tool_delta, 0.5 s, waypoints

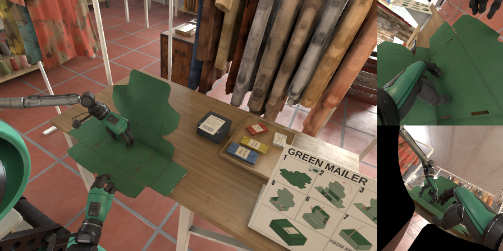R -239 691 437, 7 50 86, 4 -86 50, 40, tips 15 19 124, 24 74 125, 7 74 126, -10 40 66, -21 39 59. L -234 695 663, 9 98 16, -92 2 39, 57, tips 14 -10 124, 24 -81 125, 6 -83 125, -10 -40 66, -22 -39 59. Base. Camera 714, 5 66 75, 100 -7 0

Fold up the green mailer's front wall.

R486502522498501499499t500500500i500500500m500500500r500500500l500500500 L502503515500501500501t505496501i500490501m500500500r500500500l500500500 B500500500
